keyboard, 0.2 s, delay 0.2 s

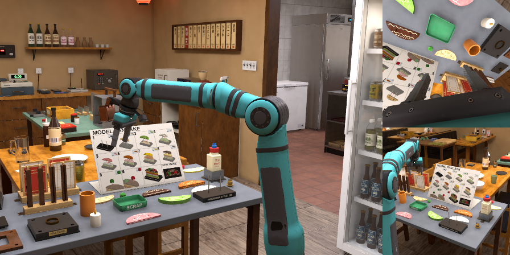R -284 375 1643, -27 96 10, -36 -1 -93, 76. Base. Camera 645, 0 19 98, 100 -1 0

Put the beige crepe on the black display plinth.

> a14 f36 w12 q10 j4
